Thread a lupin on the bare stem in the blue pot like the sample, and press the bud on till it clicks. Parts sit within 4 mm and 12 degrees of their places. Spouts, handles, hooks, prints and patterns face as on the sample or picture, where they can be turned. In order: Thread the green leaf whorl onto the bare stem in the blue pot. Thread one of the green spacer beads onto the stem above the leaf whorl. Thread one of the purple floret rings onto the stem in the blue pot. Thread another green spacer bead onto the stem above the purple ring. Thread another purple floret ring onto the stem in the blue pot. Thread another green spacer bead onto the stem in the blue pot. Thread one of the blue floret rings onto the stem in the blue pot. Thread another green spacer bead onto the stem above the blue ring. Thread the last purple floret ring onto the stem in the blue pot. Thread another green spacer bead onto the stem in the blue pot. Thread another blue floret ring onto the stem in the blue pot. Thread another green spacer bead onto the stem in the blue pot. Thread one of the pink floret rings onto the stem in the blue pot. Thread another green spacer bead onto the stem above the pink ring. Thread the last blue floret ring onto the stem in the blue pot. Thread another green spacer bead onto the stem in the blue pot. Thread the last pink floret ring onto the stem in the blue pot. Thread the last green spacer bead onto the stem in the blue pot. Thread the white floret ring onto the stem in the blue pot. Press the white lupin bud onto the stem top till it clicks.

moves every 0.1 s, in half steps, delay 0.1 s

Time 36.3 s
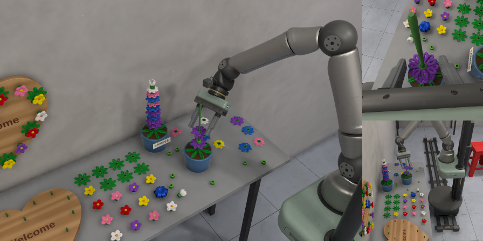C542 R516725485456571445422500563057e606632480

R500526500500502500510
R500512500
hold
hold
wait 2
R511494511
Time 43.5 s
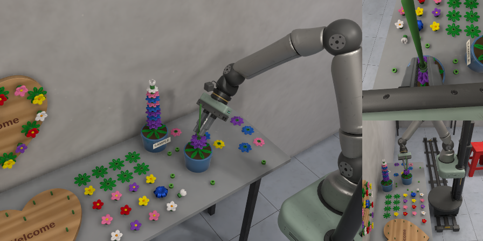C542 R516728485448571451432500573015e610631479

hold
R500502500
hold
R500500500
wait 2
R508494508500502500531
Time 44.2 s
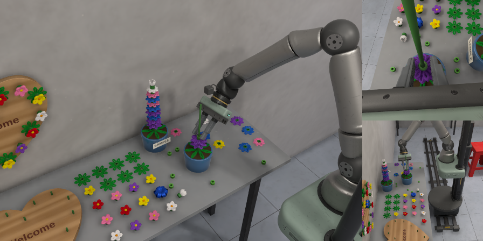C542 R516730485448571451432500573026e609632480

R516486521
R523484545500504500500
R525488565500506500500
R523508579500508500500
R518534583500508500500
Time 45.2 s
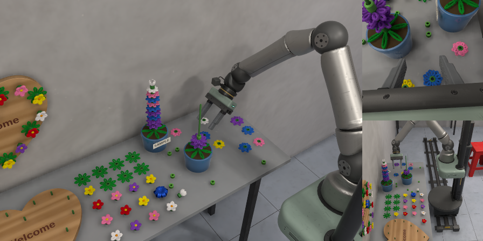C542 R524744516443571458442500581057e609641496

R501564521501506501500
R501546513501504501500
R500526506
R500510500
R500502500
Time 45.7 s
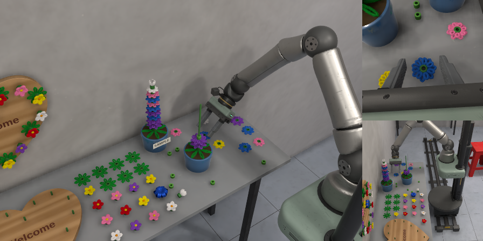C542 R524757521441571461445500583057e607649505

R500500500
hold
R500502500
R500510500
R500518500
R500522500
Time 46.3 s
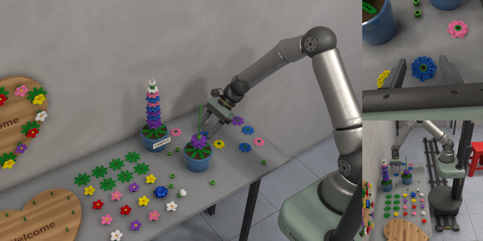C542 R524758521441571461445500583057e607650506

R500518500
R500512500
R500504500500500500489
hold
hold
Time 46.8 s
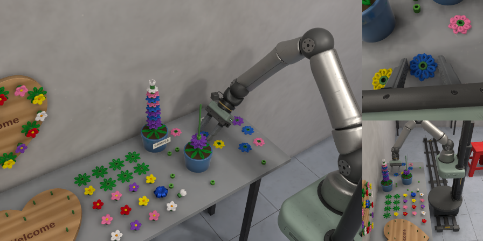C542 R524762521441571461445500583051e606652508

hold
R500496500500500500494
R500484500
R500464497
R499434493500498500500
R497410489500496500500
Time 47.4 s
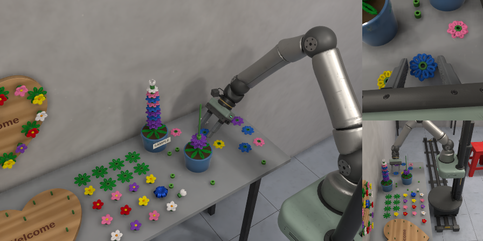C542 R524758521441571461445500583051e607650506

R496398484500494500500
R496394479500492500500
R494394475499492499500
R493396473499494499500
R493398470499494501500
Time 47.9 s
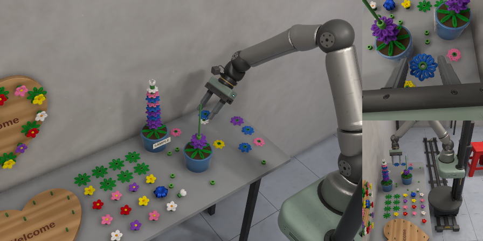C542 R523728515444571458440500580051e610636490

R493398465499492501500
R490400459500492500500
R487402453500492500500
R487410442500492500500
R484422434500494500500
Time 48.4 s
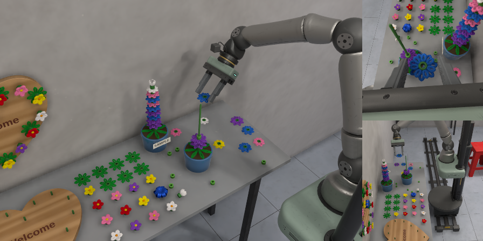C542 R520700504447571454435500576051e615628475

R482446428499494501500
R482470428
R487490445
R493500465
R496502487
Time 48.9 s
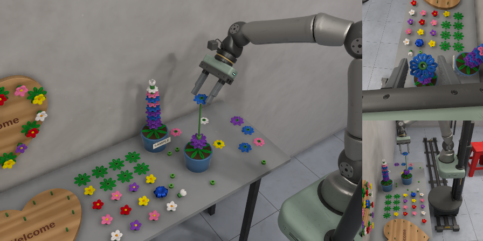C542 R516690486448571452432500573051e618624464

hold
R500500500
hold
R500502500
R500508500
R500514500
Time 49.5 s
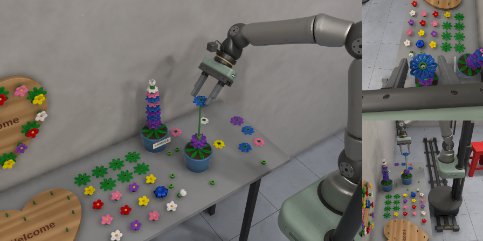C542 R516690485448571452432500573051e618623463

R499516501
R499520501
R500536500
R501550499
R500566500
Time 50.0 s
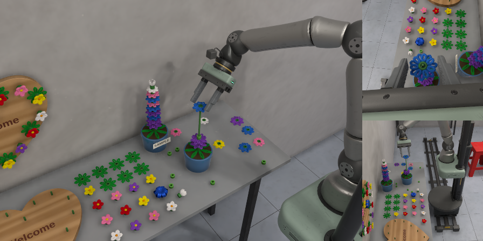C542 R516698485448570452432500573051e617624465

R500580500
R501586501
R501582501e483518542
R500570500501500499500
R501558501
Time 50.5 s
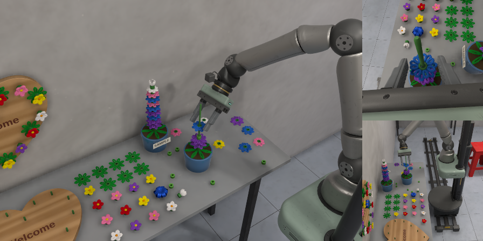C542 R516719485448570452432500573051e612628474

R501540499
R500524500500500500510
hold
R500502500
hold
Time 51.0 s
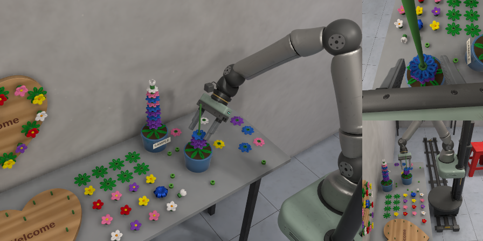C542 R516727485448571452432500573061e609631479

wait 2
R508494508
R525490517
R551488523500504500500
R569492521500506500500
R572506504500508500500
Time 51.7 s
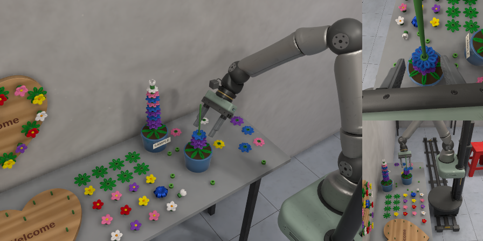C542 R522725488448571453433500574061e613629477

R562522483500508500500
R541536456500508500500
R518548436500510500466
R497556426500510500500
R482560425500510500500
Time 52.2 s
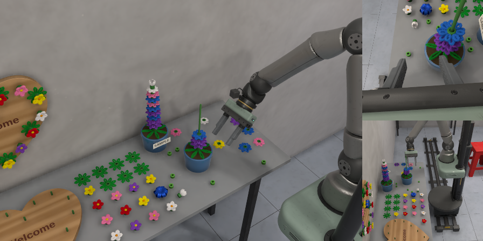C542 R536733481443571457440500580040e619625470

R472564432500510500500
R469566441500510500500
R475566455500508500500
R483560472500506500500
R492546486500504500500
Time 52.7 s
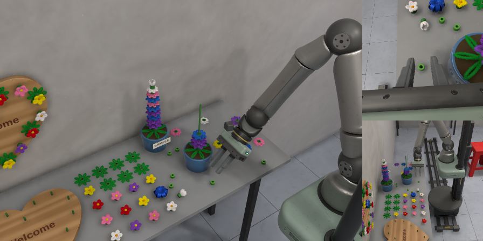C542 R529750464440570462447500585027e610631479

R497530494501502499500
R500512500
R500502500
hold
hold
hold
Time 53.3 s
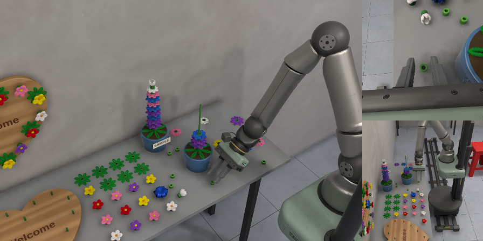C542 R528758462440571464448500586027e604635484

R499510501
R499520501
R500522500
R501518499
R500512500
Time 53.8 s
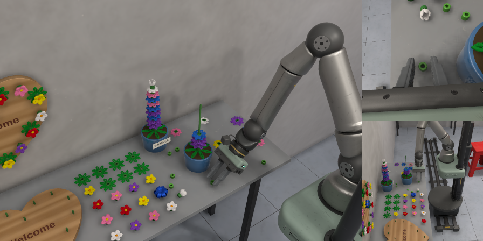C542 R528761462440571464448500586027e602637487

R500506500499500501484
R500500500
hold
hold
R500496500501500499495
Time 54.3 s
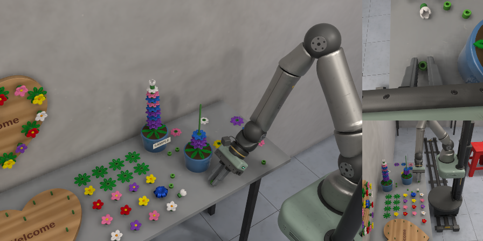C542 R528762462439570463448500586015e601638488

R500484500
R500466500
R497438503499498501500
R496412504499494501500
R497400506500492500500
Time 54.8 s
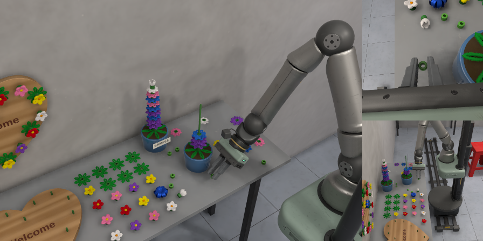C542 R528752462439570463448500585015e607633482

R497396506500492500500
R496396510499492499500
R494398511499492499500
R492398514499490499500
R490398518500490500500
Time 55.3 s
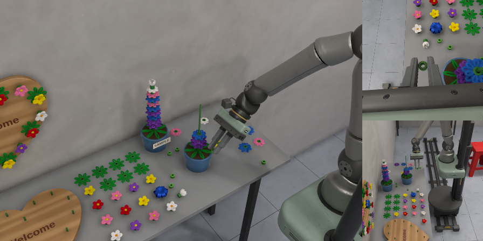C542 R527723465443571458441500581015e620622459

R489398523499490501500
R486400528499492501500
R480408540500492500500
R473418549500492500500
R469444559499494501500
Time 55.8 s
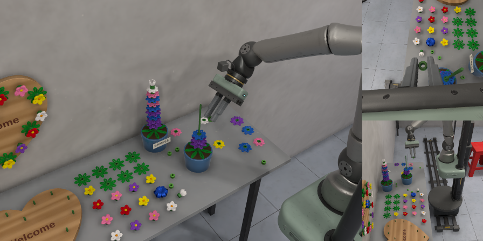C542 R523698472447571454435500576015e624621453

R469472559499496501500
R476490547
R484500527500498500500
R493504513
R496502504
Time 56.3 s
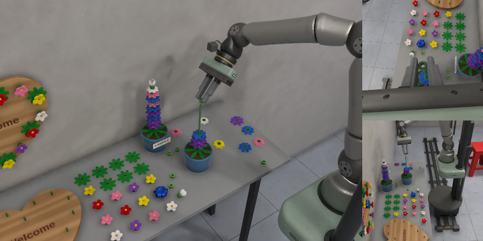C542 R516690485449571452432500573015e619623464

hold
hold
R501508499
R501514499
R500520500
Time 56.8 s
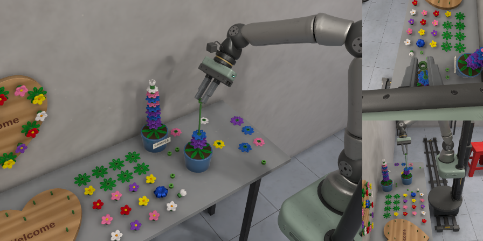C542 R516691485449571452432500573015e618624465

R500526500
R500546500
R500568500
R499586501
R500592500e486518542
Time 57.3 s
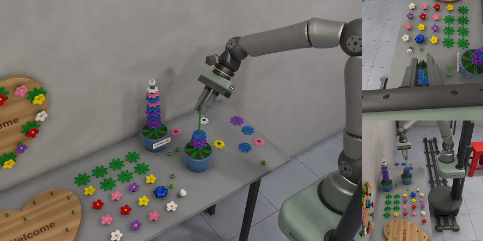C542 R516704485448571452432500573015e616625468

R501586501
R501574501
R500554500
R500532500500500500511
R501514499
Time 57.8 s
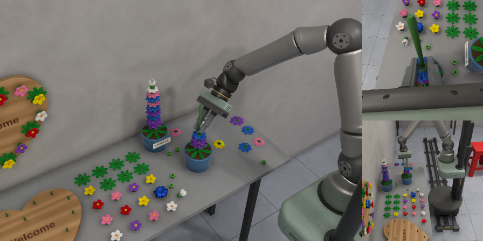C542 R516724485449571451432500573016e612630479

R500504500
hold
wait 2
R511496511500500500537
R525492525
R545490545
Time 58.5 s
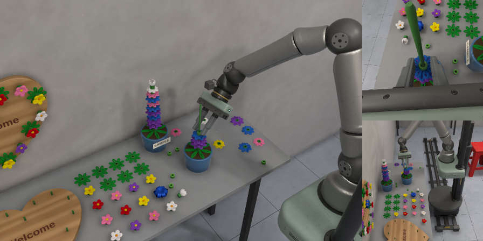C542 R517725486449571451431500573034e612630480

R559494562500496500500
R566504575500494500500
R566514578500494500500
R564524578500494500500
R559532579500494500500
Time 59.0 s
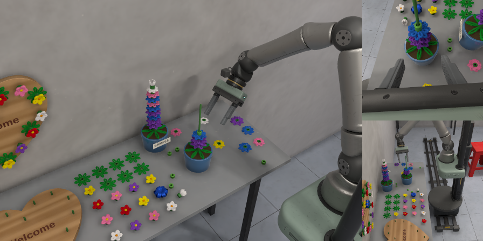C542 R533725503450571450429500571063e618631484

R557542579500494500500
R555548578500494500500
R551552574501492499500
R548556574501494499500
R545560571500494500500
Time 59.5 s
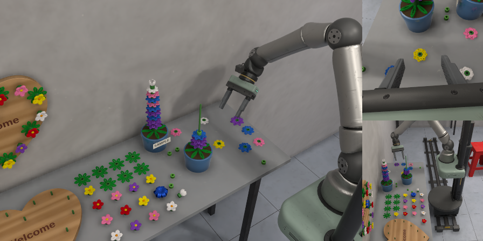C542 R548736525453571447425500566063e620640499

R544564566500494500500e513556564
R535564555
R525562542500498500500
R514548523
R507530510
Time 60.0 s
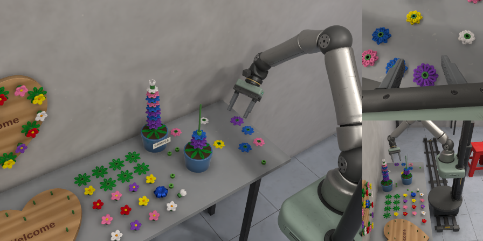C542 R559753542456570445422500563063e622655515

R501512501
R499504501
hold
hold
R500510500
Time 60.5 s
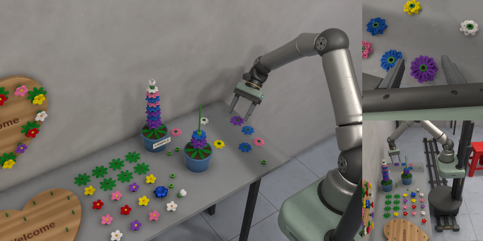C542 R560758543456571445422500562063e622658517

R500520500
R499522499
R499518499
R500512500
R501506501500500500489
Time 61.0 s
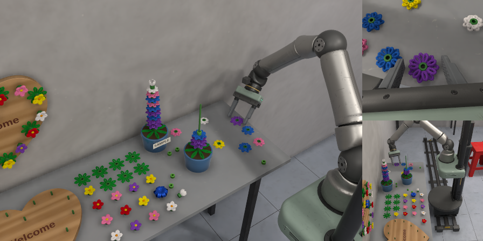C542 R559762543456570445422500562063e621660519

R500500500
R500498500
hold
R500496500500500500494
R499484499
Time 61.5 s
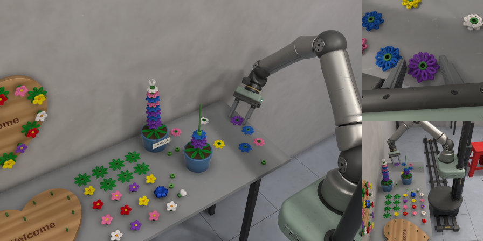C542 R560762543456570445422500562057e621660519

R496468496
R489442486
R482418476
R476410465
R470410459
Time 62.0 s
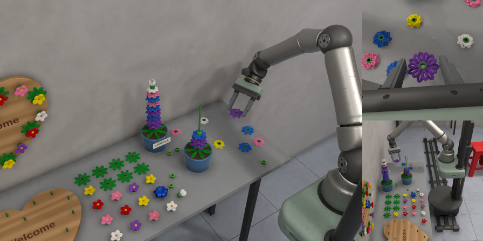C542 R556747539456571445422500563057e621652512

R466412455
R463414452
R462416448
R460418449
R458422446
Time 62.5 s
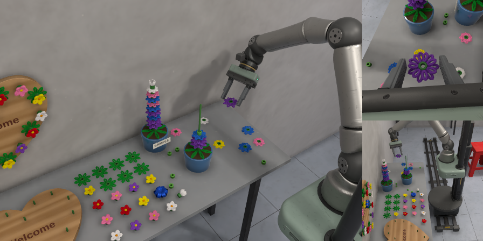C542 R547723526456571445422500563057e620638497

R456424442
R456426442
R455428441
R452432435500500500500
R451438433
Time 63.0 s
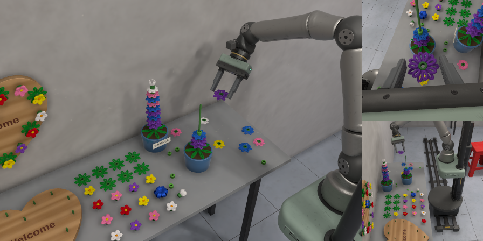C542 R534702509456571445422500562057e619630482

R448446431
R445452428
R448468431
R455484441
R466496458
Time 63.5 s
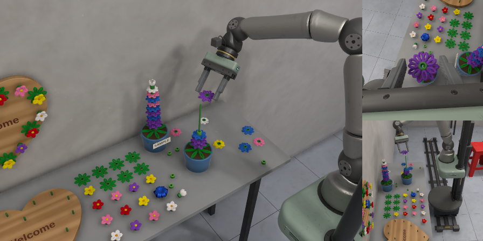C542 R520690490456571445422500562057e617626471

R480502475500502500500
R492502489
hold
hold
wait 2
R499508501
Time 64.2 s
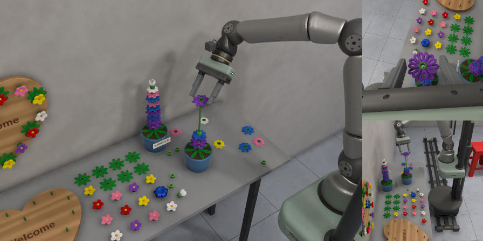C542 R516690485456571445422500563057e616625469

R499514501
R500518500
R500524500
R500542500
R500562500e494512525
